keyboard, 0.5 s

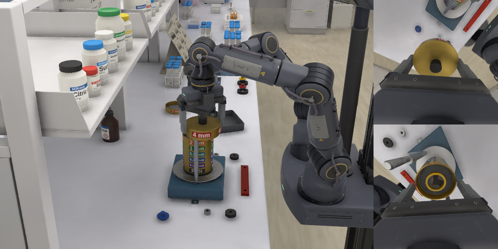R 31 729 1499, 0 100 1, -84 0 54, 110. L 40 607 1282, 0 100 0, 93 0 36, 106. Base. Camera 937, 0 43 90, 100 1 0

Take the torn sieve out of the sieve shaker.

R> f13 L> x14
